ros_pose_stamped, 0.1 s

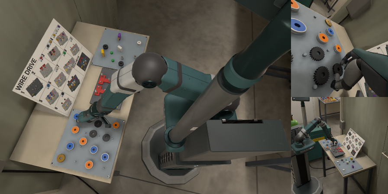R 84 580 871, 19 4 -98, -21 98 0, 20, tips 16 22 107, 17 70 108, 6 44 66. Base. Camera -196 330 1827, 39 -5 -92, -2 -100 5
pose: {position: {x: 0.0837, y: 0.5800, z: 0.8708}, orientation: {x: -0.103, y: 0.990, z: 0.009, w: 0.098}}
gripper: {position: 0.0201}
thumb: {thumb_x: 0.0164, thumb_y: 0.0219, thumb_z: 0.1066}
index: {index_x: 0.0168, index_y: 0.0702, index_z: 0.1078}
middle: {middle_x: 0.0063, middle_y: 0.0438, middle_z: 0.0660}
base: {forward: 0.0000, left: 0.0000, turn_left: 0.000}

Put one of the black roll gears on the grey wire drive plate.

pose: {position: {x: 0.0930, y: 0.5770, z: 0.9034}, orientation: {x: -0.096, y: 0.990, z: 0.009, w: 0.098}}
gripper: {position: 0.0174}
thumb: {thumb_x: 0.0163, thumb_y: 0.0236, thumb_z: 0.1057}
index: {index_x: 0.0170, index_y: 0.0677, index_z: 0.1067}
middle: {middle_x: 0.0063, middle_y: 0.0437, middle_z: 0.0658}
base: {forward: 0.0001, left: 0.0000, turn_left: 0.000}
